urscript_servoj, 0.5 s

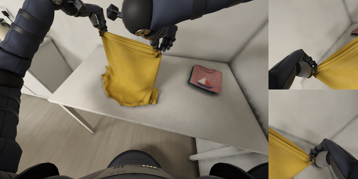R joints 141 15 -116 113 84 -95 120, 504 -92 328, 28 -19 -94, 77 -53 34, 0, tips 15 40 124, 22 52 126, 2 48 124, -12 47 122, -27 49 109. L joints 82 38 -50 85 73 -67 5, 676 154 327, 29 -20 -94, -77 54 -35, 0, tips 16 -40 124, 22 -53 126, 2 -48 126, -12 -47 122, -27 -49 109. Torso joints 612. Base. Head 0 52. Camera 126 0 537, 62 0 -78, 0 -100 0
servoj([2.4652, 0.2623, -2.0206, 1.9713, 1.4595, -1.6499, 2.0996]) # right
rq_move(255) # right
set_thumb([0.015, 0.040, 0.124]) # right
set_index([0.022, 0.052, 0.126]) # right
set_middle([0.002, 0.048, 0.124]) # right
set_ring([-0.012, 0.047, 0.122]) # right
set_little([-0.027, 0.049, 0.109]) # right
servoj([1.4252, 0.6623, -0.8741, 1.4782, 1.2717, -1.1610, 0.0911]) # left
rq_move(255) # left
set_thumb([0.016, -0.040, 0.124]) # left
set_index([0.022, -0.053, 0.126]) # left
set_middle([0.002, -0.048, 0.126]) # left
set_ring([-0.012, -0.047, 0.122]) # left
set_little([-0.027, -0.049, 0.109]) # left
set_torso([0.612])
set_base([0.000, 0.000, 0.0000])
set_head([0.0003, 0.9010])

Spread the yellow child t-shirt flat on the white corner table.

servoj([2.5049, 0.2366, -1.9667, 2.0512, 1.5245, -1.6774, 2.1691]) # right
set_thumb([0.021, 0.079, 0.101]) # right
set_index([0.018, 0.025, 0.113]) # right
set_middle([0.005, 0.039, 0.119]) # right
set_little([-0.027, 0.050, 0.109]) # right
servoj([1.3834, 0.7867, -0.8389, 1.6722, 1.2758, -1.1978, 0.1979]) # left
set_thumb([0.021, -0.078, 0.102]) # left
set_index([0.018, -0.026, 0.113]) # left
set_middle([0.006, -0.036, 0.118]) # left
set_ring([-0.012, -0.048, 0.122]) # left
set_base([0.036, -0.001, -0.0316])
set_head([-0.0009, 0.9009])
